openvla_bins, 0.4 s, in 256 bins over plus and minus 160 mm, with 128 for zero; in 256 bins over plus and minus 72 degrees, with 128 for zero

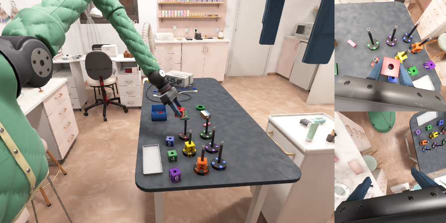R 149 -86 236, 0 88 47, 6 -47 88, 110. L 65 0 968, 56 81 16, -39 43 -81, 40. Camera 642, -1 -88 -47

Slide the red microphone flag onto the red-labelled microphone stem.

128 128 128 128 128 128 255 154 122 154 128 128 128 57
